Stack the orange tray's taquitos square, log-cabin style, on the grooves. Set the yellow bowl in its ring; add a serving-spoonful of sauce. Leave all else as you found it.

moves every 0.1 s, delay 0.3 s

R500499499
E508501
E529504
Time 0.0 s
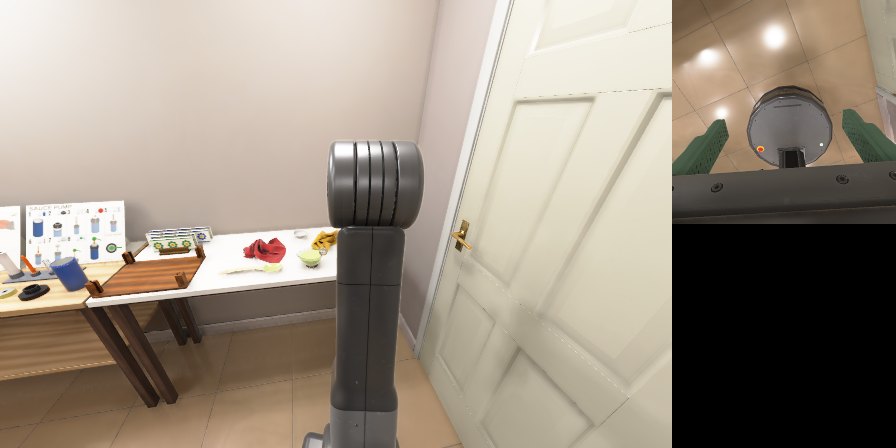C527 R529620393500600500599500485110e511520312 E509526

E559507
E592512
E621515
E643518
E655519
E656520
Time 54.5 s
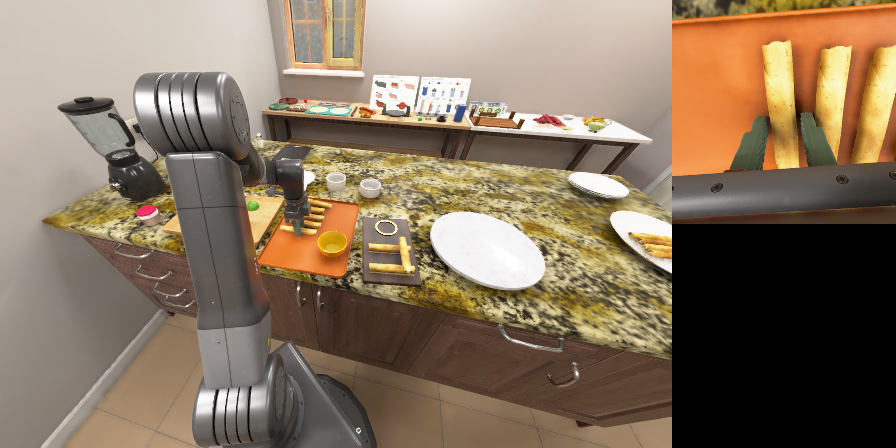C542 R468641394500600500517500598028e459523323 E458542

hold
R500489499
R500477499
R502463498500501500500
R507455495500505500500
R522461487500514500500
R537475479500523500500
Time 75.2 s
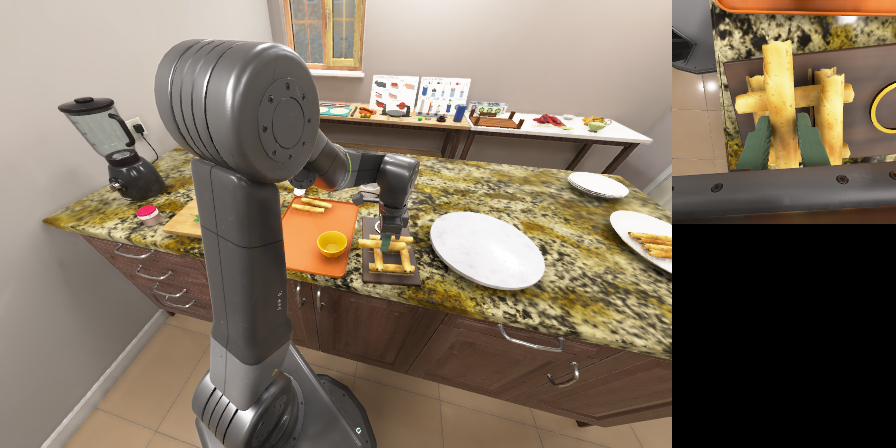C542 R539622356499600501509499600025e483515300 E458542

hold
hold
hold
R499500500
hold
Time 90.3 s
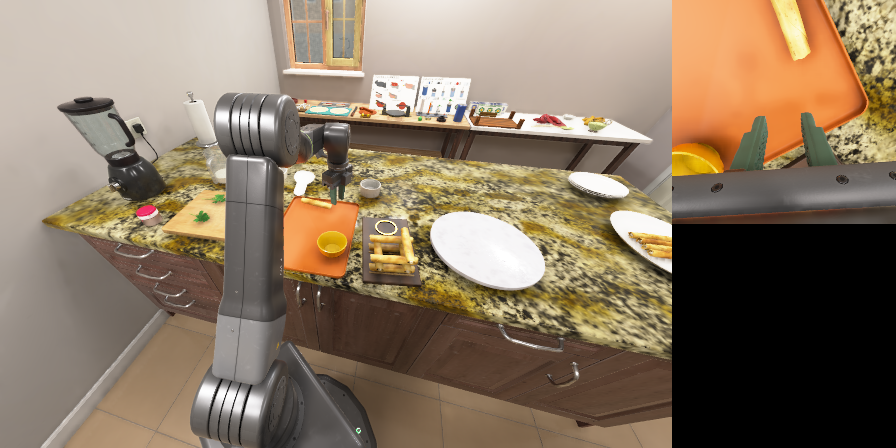C542 R498623420500600500556500583032e471533337 E458542

R482523519501490500500
R492520507
R499511500
R500504498
hold
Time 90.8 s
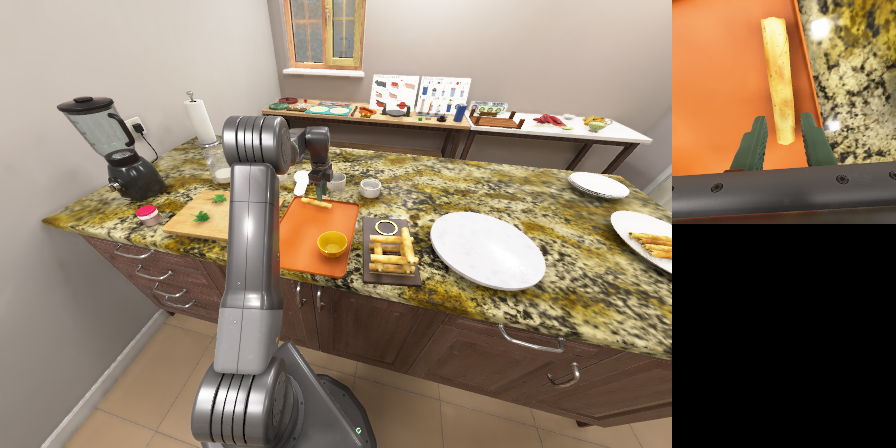C543 R486633433500600499536500593032e466543348 E458542

hold
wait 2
R501499498
hold
R501498498
hold
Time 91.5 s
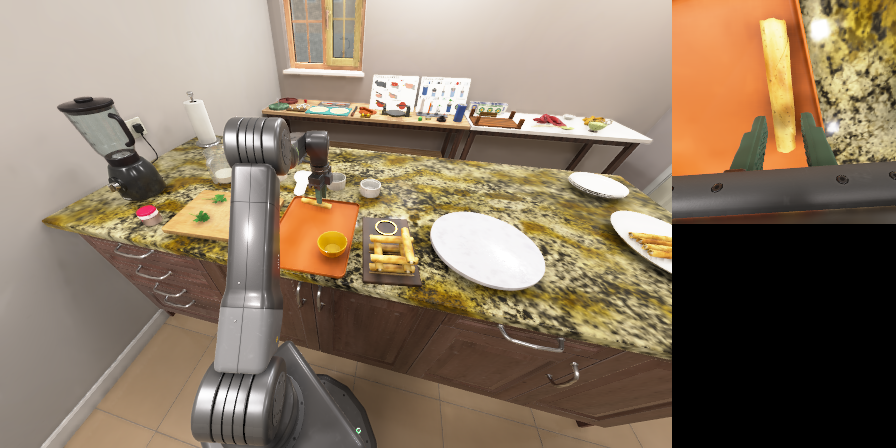C543 R486634433500600500537500593032e466543348 E458542

hold
hold
R491504502
R483510505500499501500
R485515504
R494515501
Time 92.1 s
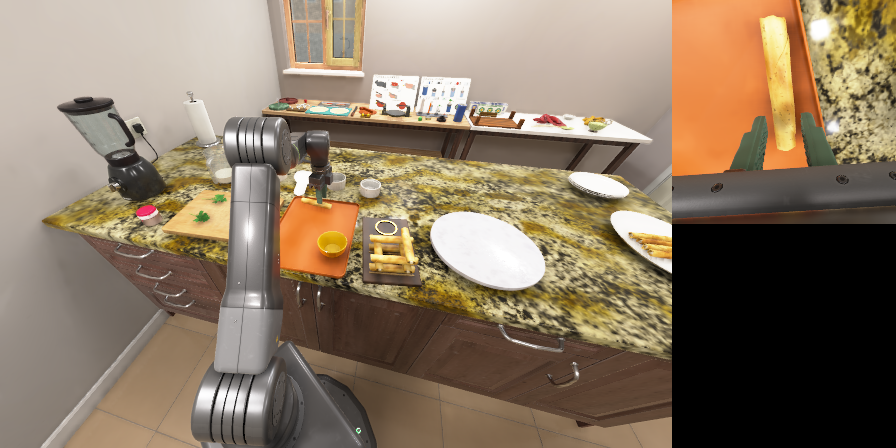C542 R485635433500600500537500593032e466543348 E458542

R500510499
hold
hold
hold
hold
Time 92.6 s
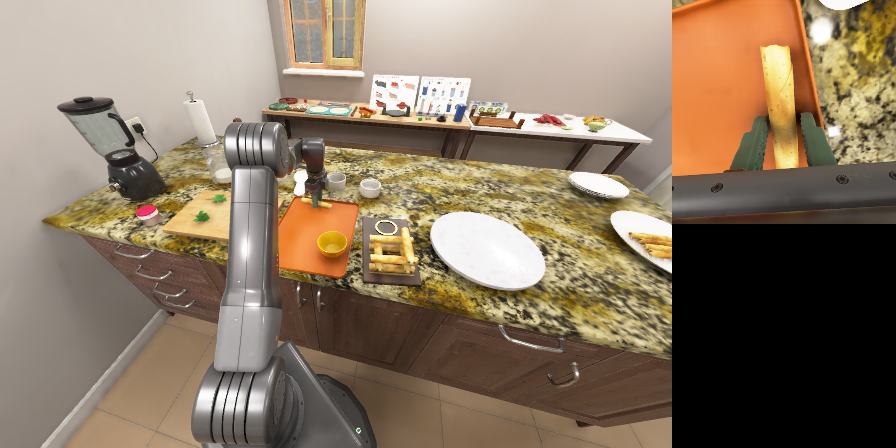C543 R481641434499600499536501593032e464546351 E458542

R500498499500500499492
hold
R499499498
hold
hold
hold
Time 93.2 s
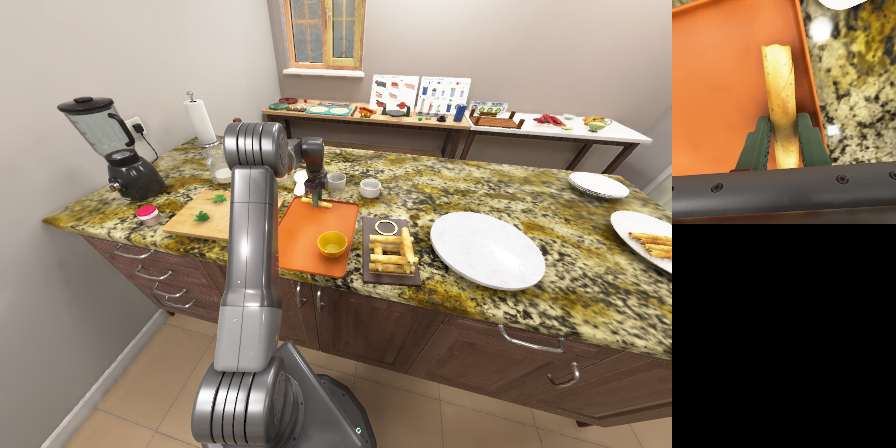C543 R481641434500600499536500593025e464546351 E458542

R500490499
R500478499
R501463498
R503454495500502500500
R508450487501506500500
R514455478500510501500
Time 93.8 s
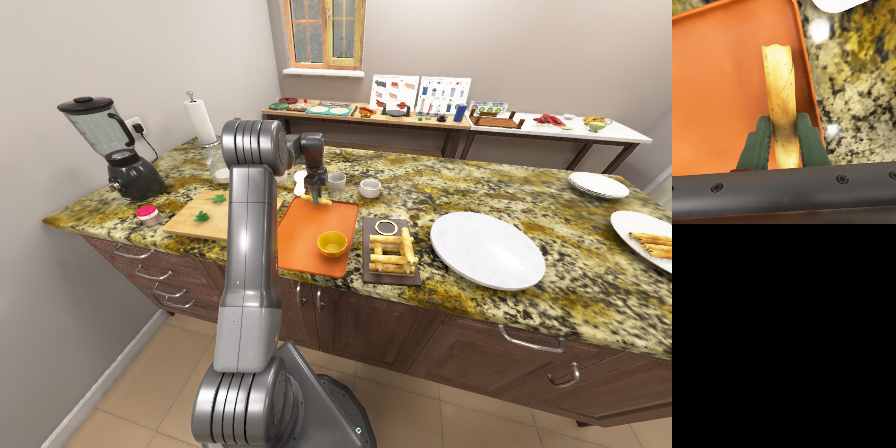C543 R481633434500600499536501593025e464543348 E458542

R521468467500515501500
R527483460500519500500
R530493455500521499500
R531499454500522500500
R531502454500522500500
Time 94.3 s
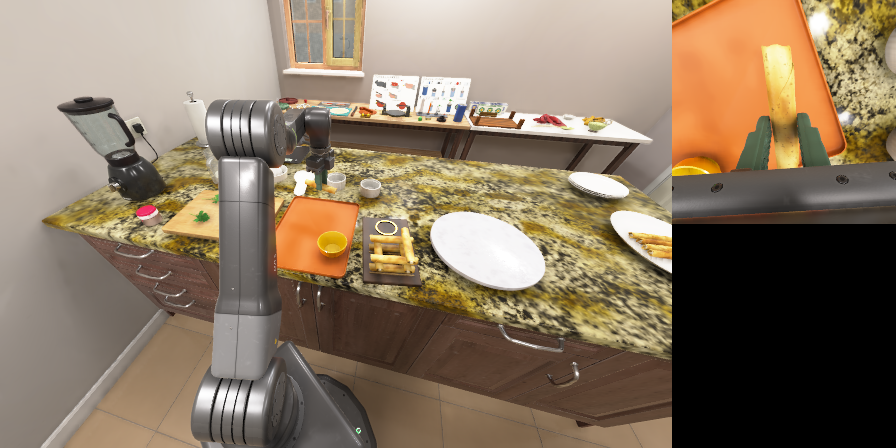C543 R490614422499600500555500583025e468531335 E458542

R531502455499522500500
R530501455499522500500
R530501455500522500500
R530501454500522499500
R530501454499521499500
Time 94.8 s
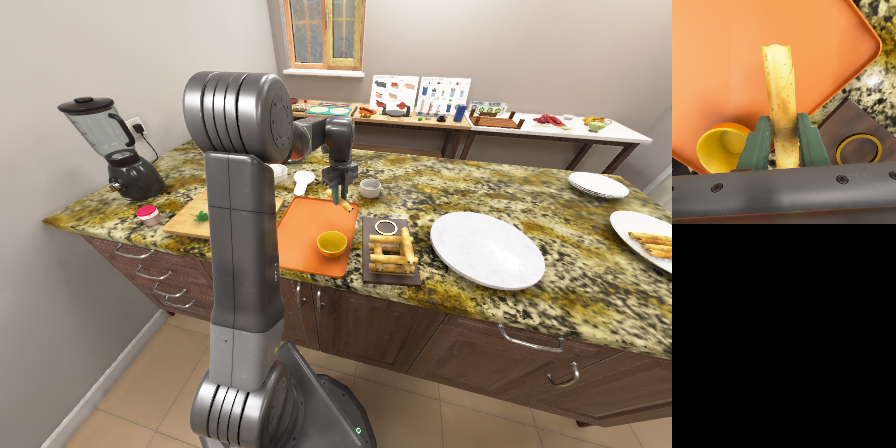C542 R507615398499600500584501555025e474521319 E458542

R530502455499521500500
R530502456500522500500
R530502456500522500500
R528502458500520500500
R521505468500515499500
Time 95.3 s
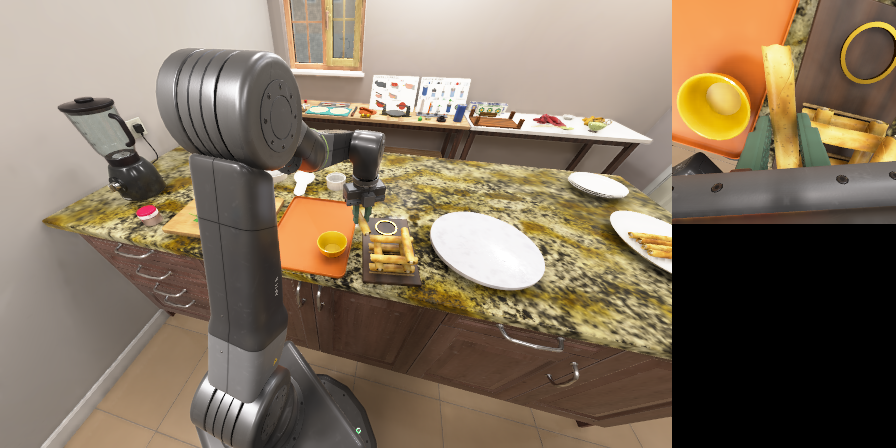C542 R523616375499600500599501517025e478516305 E458542

R513507479499510499500
R505505491
R501501497
R499499499500500500500
hold
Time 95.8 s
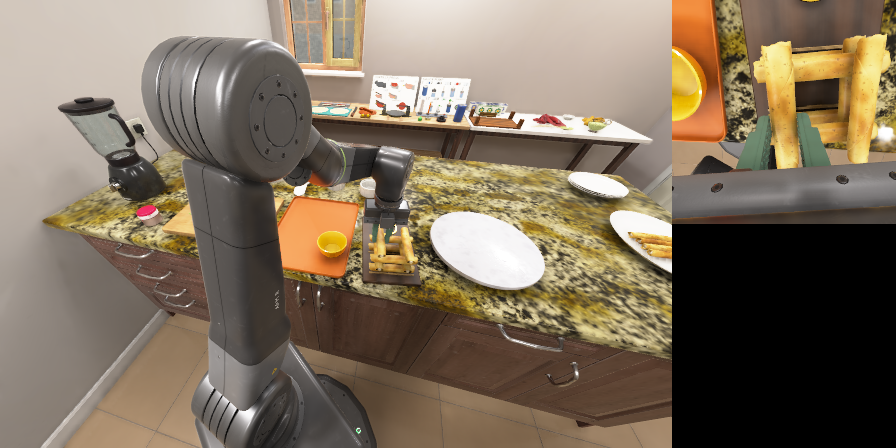C542 R534618361500600500600500493025e480515300 E458542

R499500500
R499504500
R499508500
R499510500
R499509500
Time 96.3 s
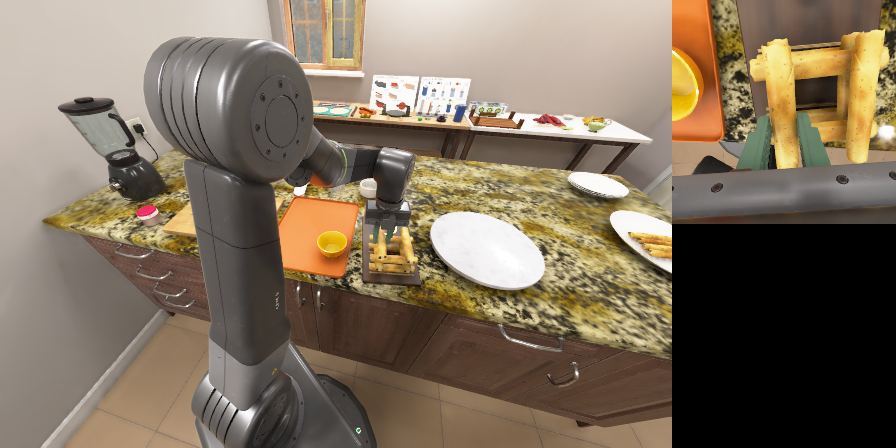C542 R534619361500600500600500493025e480515300 E458542

R499505500
hold
hold
hold
hold
